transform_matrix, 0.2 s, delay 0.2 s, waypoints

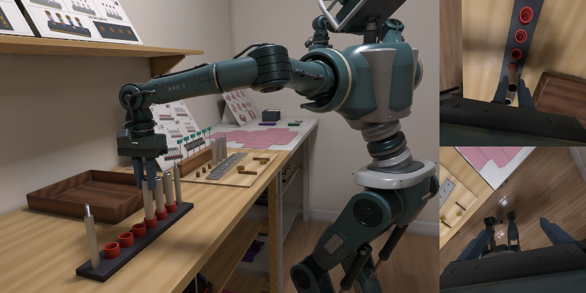R 361 -207 343, 0 0 -100, 0 -100 0, 110. L 175 723 123, -1 1 -100, 87 49 -1, 21. Base. Camera -529 1016 377, 78 -58 -23, -60 -80 -5
right matrix: 1.000 0.000 0.001 0.361 0.000 -1.000 0.000 -0.207 0.001 0.000 -1.000 0.343; gripper: 0.110
left matrix: -0.494 0.870 -0.012 0.175 0.870 0.494 0.007 0.723 0.012 -0.007 -1.000 0.123; gripper: 0.021
base: 0.000 0.000 0.000

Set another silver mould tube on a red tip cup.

right matrix: 1.000 0.000 0.001 0.361 0.000 -1.000 0.001 -0.208 0.001 -0.001 -1.000 0.342
left matrix: -0.485 0.875 -0.006 0.174 0.875 0.485 0.003 0.722 0.006 -0.004 -1.000 0.112; gripper: 0.010
base: 0.000 -0.001 0.000
